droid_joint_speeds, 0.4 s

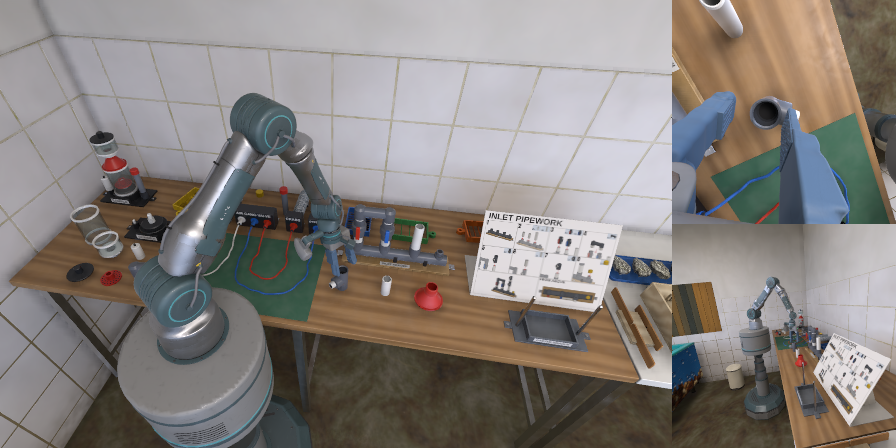R joints 55 40 117 -28 27 -59, 252 -416 103, -19 -10 -98, -48 88 1, 58. Torso joints 314. Base. Camera -513 -248 1031, 72 -15 -68, -20 -98 1

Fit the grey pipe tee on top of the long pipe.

[0.00, 0.10, -0.04, -0.05, -0.04, 0.05, 0.47, 0.000, 0.000, 0.000, 0.000]
